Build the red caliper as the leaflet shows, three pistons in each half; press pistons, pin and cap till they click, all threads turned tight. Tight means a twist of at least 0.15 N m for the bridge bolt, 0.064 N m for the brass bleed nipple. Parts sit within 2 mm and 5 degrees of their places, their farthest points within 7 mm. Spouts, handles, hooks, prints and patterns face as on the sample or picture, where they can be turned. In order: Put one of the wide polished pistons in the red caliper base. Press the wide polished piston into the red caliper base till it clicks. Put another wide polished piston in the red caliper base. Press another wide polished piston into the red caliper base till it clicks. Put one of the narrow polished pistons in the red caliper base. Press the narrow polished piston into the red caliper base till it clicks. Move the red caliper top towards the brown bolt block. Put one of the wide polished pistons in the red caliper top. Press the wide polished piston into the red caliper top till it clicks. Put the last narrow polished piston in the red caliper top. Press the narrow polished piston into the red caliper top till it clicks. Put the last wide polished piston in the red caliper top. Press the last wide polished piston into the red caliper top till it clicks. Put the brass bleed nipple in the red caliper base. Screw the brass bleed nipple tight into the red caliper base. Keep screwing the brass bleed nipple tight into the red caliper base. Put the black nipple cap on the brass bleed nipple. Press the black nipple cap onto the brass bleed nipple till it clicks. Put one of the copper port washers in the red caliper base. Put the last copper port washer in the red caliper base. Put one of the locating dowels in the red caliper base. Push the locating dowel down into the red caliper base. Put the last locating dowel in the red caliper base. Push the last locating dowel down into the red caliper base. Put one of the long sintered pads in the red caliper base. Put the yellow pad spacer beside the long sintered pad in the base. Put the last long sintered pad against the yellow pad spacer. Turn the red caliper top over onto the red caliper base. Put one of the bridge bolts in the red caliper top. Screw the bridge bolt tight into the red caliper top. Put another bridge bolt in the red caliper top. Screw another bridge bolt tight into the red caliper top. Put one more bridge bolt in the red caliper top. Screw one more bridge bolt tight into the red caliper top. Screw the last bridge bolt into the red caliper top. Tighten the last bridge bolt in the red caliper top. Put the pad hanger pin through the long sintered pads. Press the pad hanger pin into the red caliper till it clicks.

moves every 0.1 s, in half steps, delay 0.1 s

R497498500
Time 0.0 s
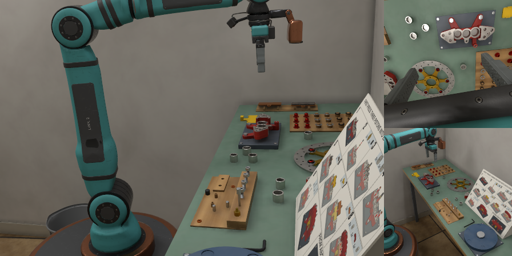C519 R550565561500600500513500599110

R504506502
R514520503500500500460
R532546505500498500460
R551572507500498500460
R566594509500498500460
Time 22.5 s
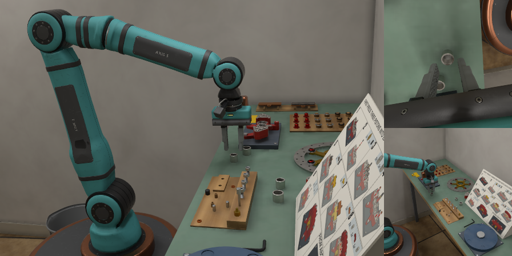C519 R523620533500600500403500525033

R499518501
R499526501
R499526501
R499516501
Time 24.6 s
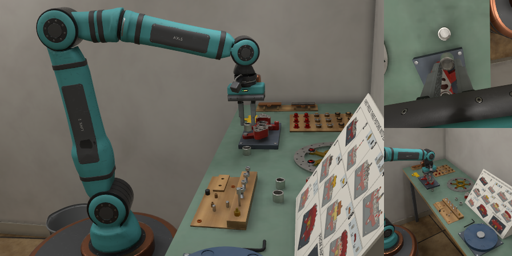C519 R540606558500600500403500525022

R559490590
R546528572
R527550543
R514552520
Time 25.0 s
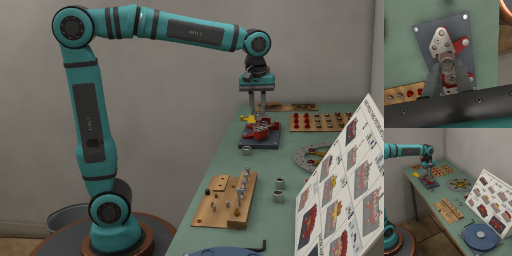C519 R549608572500600500403500525022

R501532504
R497516500
hold
hold
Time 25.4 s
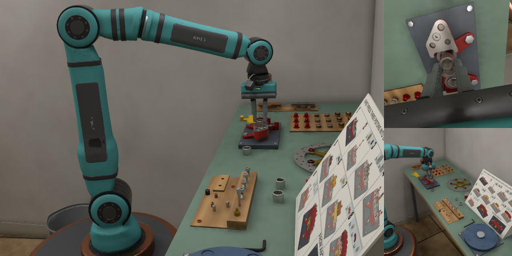C519 R550612572500600501403500525022

hold
R501502499
R501508499
R501512499
R499514499
R497516500
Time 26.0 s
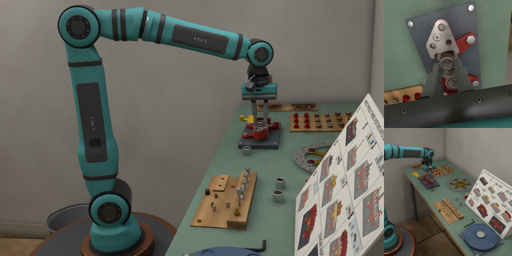C519 R550614572500600500403500525022

R497518500
R499520499
R499516499
R499508499
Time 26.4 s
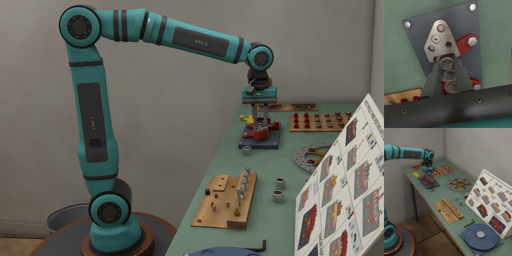C519 R550618572500600501403500525022

R499502499499500499500
hold
hold
hold
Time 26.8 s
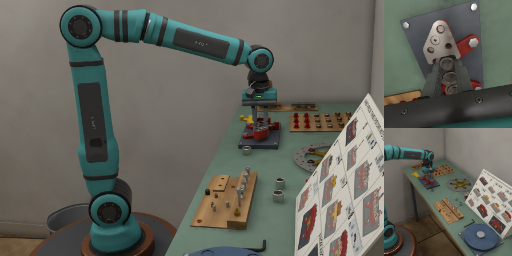C519 R550618572500600500403500525022

R499498499500500500510
R499498499500500500507
hold
hold
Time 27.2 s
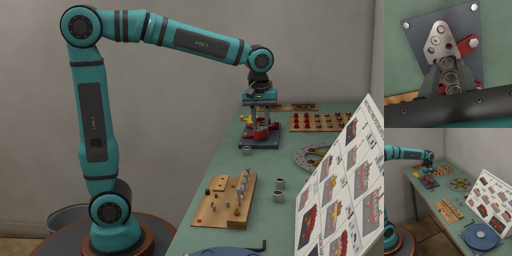C519 R550619572500600500403500525029

R499494501
R499488501
R497486500
hold
R497494497500500500482
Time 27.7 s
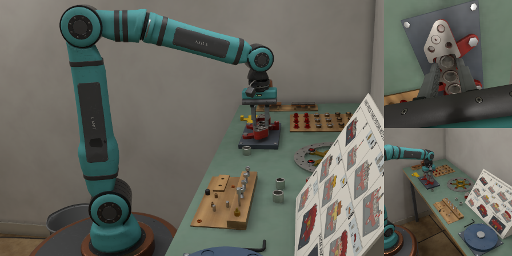C519 R550617572500600500403500525029

R499498493
R497502491
R496506493
R497514497
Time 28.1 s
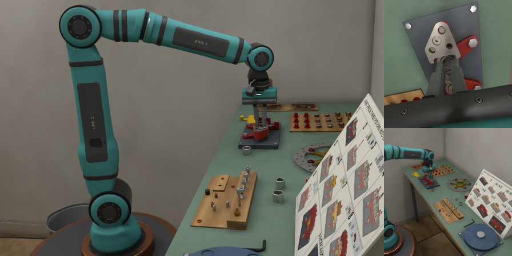C519 R550617571500600500403500525011

R499518499
R499524499
R499530499
R500532500
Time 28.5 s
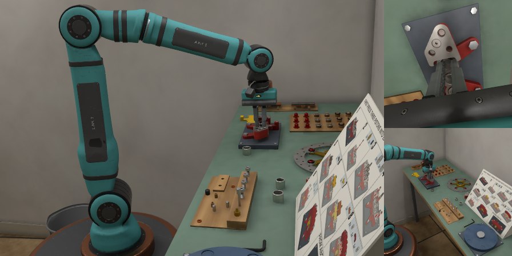C519 R550618571500600500403500525011

hold
R500526500
R499518499
R499508499
R499498499
R499484499
R499468499
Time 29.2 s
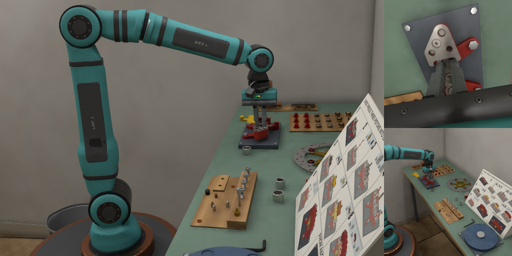C519 R550618571500600500403500525011

R502452490502510496500
R511446473503528492500
R524456452507550487513
R534476434509568483500
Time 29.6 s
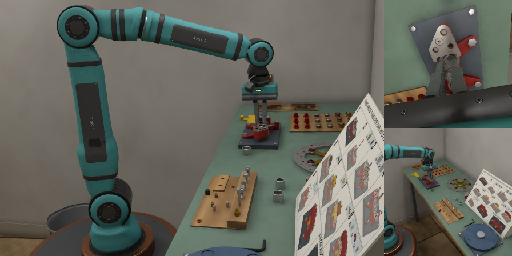C519 R551611569503600501406502534011

R540494420512578480500
R541506416512582480500
R543508415512584478500
R543508415510586479500
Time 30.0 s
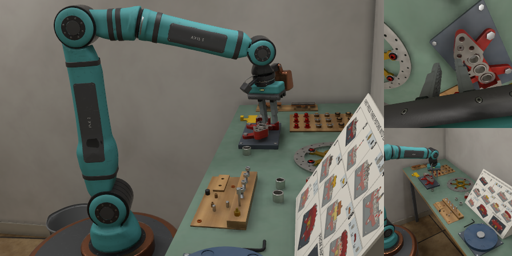C519 R558610556514599504431507572024

R543506412509586478500
R542506410509586478500
R542508408505586476500
R542508408502586476500
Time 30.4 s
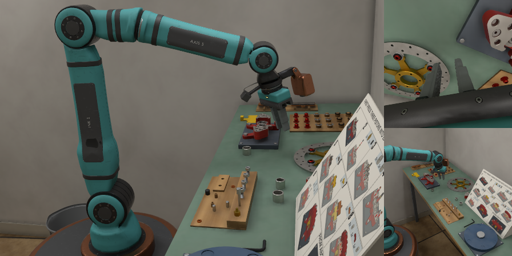C519 R565611541528596500476507597024

R542508408499586479500
R540508406496586479500
R539508405492586480500
R536508405489586480500
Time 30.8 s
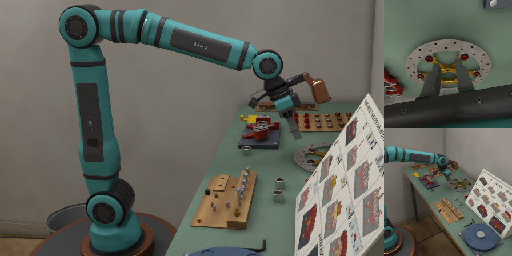C519 R572613525535592483527507596024

R536506405486586480500
R533504405485586481500
R532504403482586484500
R530506404481586485500
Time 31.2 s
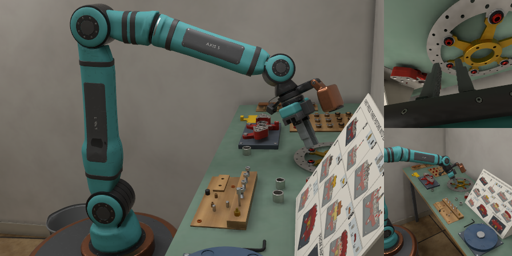C519 R578614508530587461571507570024

R530506404478586488500
R528506407476586487500
R526504409475586488500
R525504410478586488500
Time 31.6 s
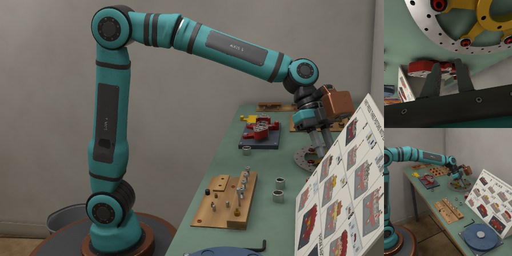C519 R583616492511579440596506526024

R523504417479578490500
R518504433482566493500
R512502455486546494500
R505498476492526497500
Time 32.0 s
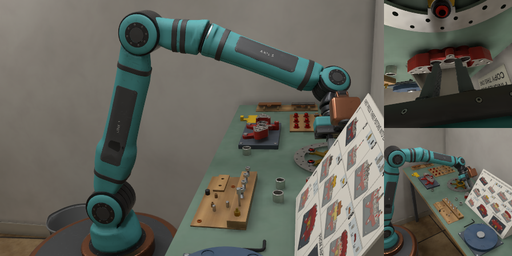C519 R587617479487572432598501482024

hold
hold
hold
hold
R499510501
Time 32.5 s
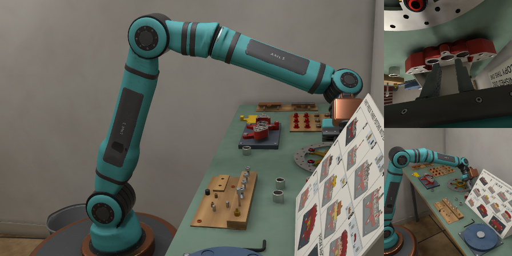C519 R588617477482571432597500475024

R497522503
R497534503
R499538501
R499538501
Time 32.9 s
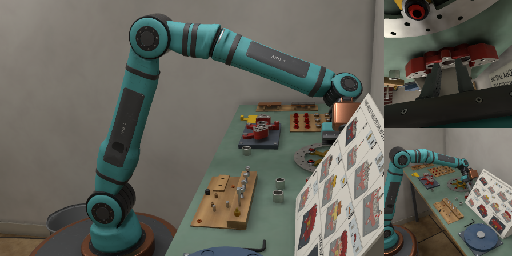C519 R588621477482571432597500475024

R497532500
R497520500
R499508501500500500500
R499500501
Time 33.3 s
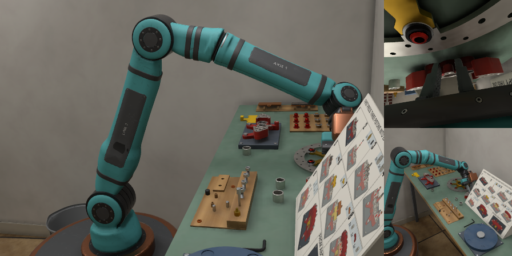C519 R587626477482571432597500475024

hold
R499496501500500500475
hold
hold
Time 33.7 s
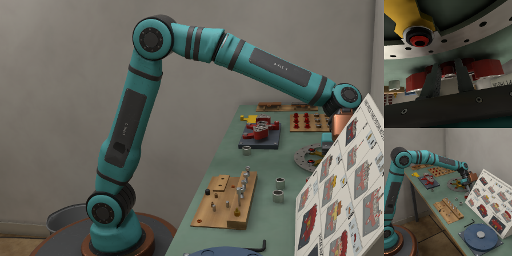C519 R587626477482571432597500475015

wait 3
R499490501
R499474501
R493450507500502500500
R483422517499506501500
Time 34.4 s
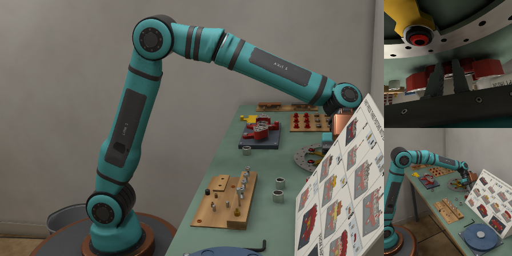C519 R587625477482571432597500475015

R461420537497512500500
R435448565497522500500
R413480586497528500500
R402500597499532501500
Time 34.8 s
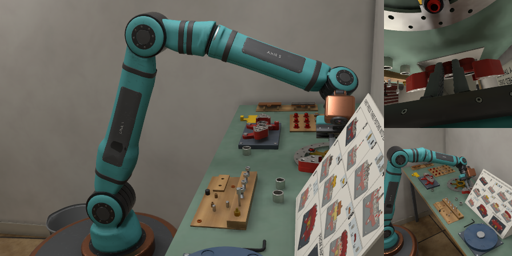C519 R580614484477571433594499467015

R399506600499534501500
R399506600501534501500
R397506601501534501500
R399506602501534501500
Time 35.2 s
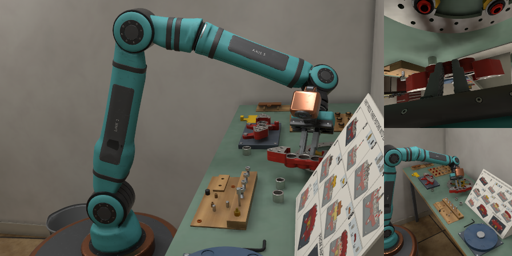C519 R564616501464571439586499449015

R402508600499534501500
R406514595499532501500
R423522576500526503500
R451532547500516503500
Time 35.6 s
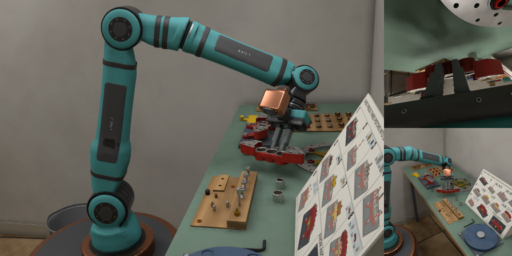C519 R548618517454571447575499434015

R478532521
hold
hold
R497498500
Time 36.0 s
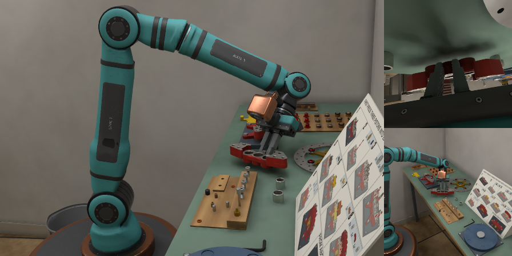C519 R544623521450571450571500430015

hold
hold
R499504501499500501500
R499512501497500503500
R499518501
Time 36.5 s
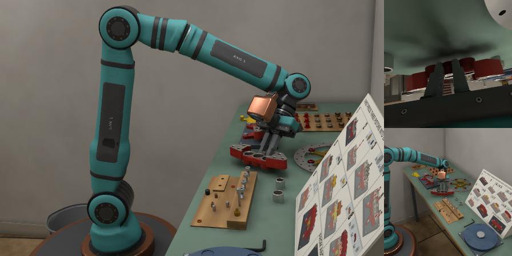C519 R544624521450571449571500430015

R500516500
hold
hold
R499498501
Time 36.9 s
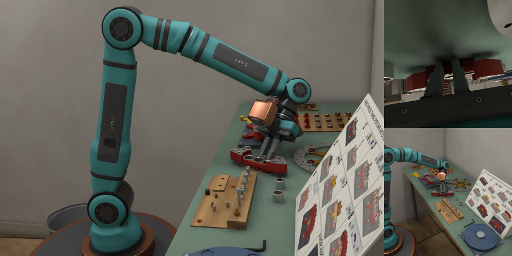C519 R544626521450570449571500430015

hold
hold
R497500500500500500510
hold
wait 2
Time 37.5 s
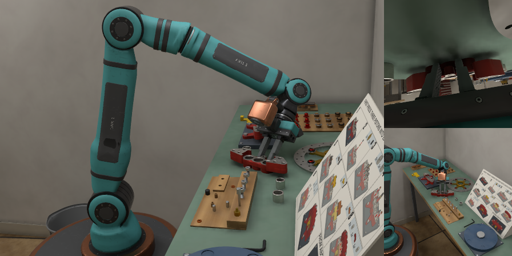C519 R544627522450570449571500430025

R499490499
R500476500
R497452503503498497500
R496430507507496496500
R488432520519488488511
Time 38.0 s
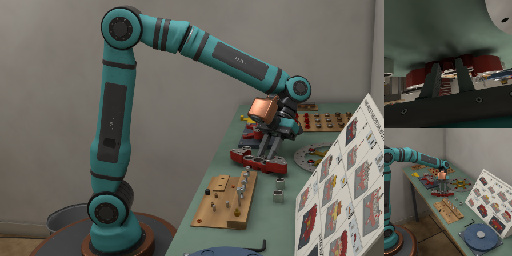C519 R544622522450570449572500430025

R479460536536474480500
R473492553552464470500
R469510563559458466500
R469516569563456465500
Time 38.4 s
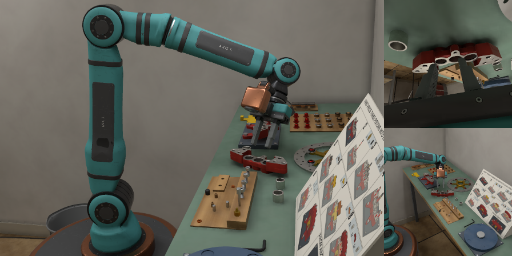C519 R540616528467585460582505442036

R470516570563456465500
R472514566559460466500
R475510557552466470500
R481506541537476478500
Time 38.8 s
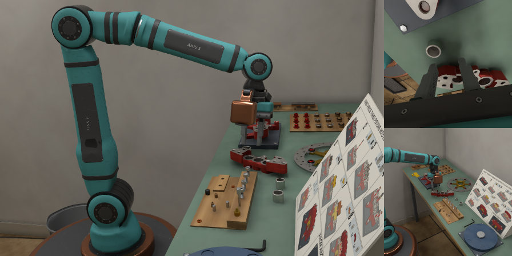C519 R536619540492599487594503466036

R488502522521486488500
hold
hold
hold
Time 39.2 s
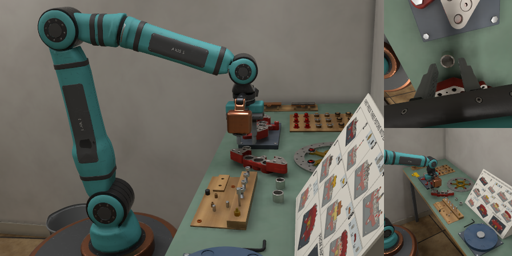C519 R534620544500600500597500475036

R497510500
R497520500
R497528500
R499526501
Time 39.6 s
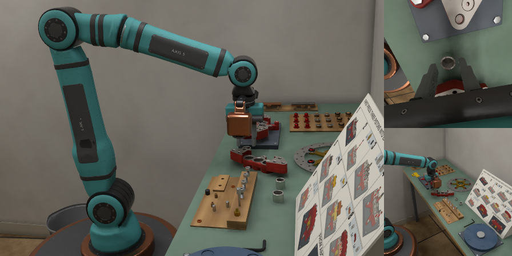C519 R534623544500600500597500475036

R499516501
R497508500500500500463
R497500500
hold
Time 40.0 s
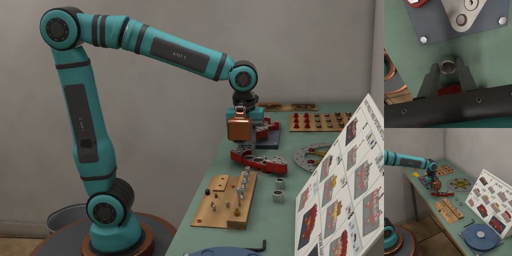C519 R534625544500600500597500475026

hold
R499496501
R499482501
R500462497500498500500
R502436482500486500500
R505420459500470500500
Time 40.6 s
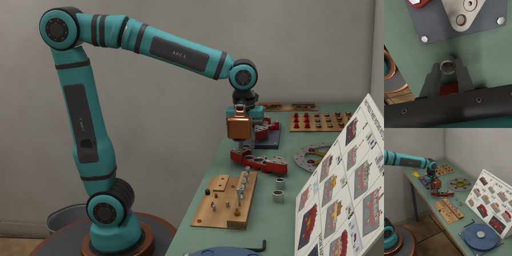C519 R534622543500600500597500475025

R511434431500448500500
R518460406500430500500
R519486390500420500500
R518494389499420499500
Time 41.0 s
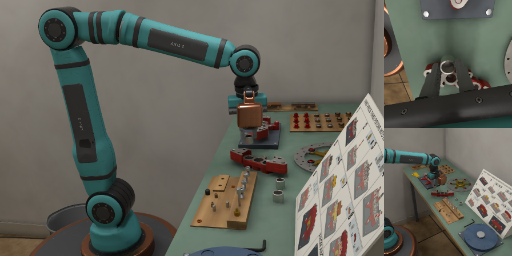C519 R536612532500600501600500507025

R513506413499436499500
R508514442499456499500
R503514472
hold
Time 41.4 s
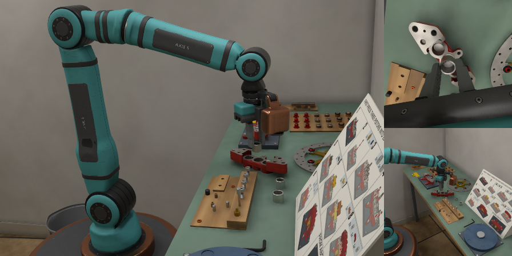C519 R539613517500600501591500541025

hold
hold
R499506501
R499514501500498500500
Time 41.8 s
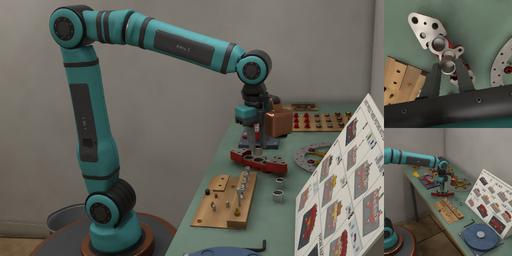C519 R539614517500600500591500543025

R500518503
R500518503
R499516501
R499516501
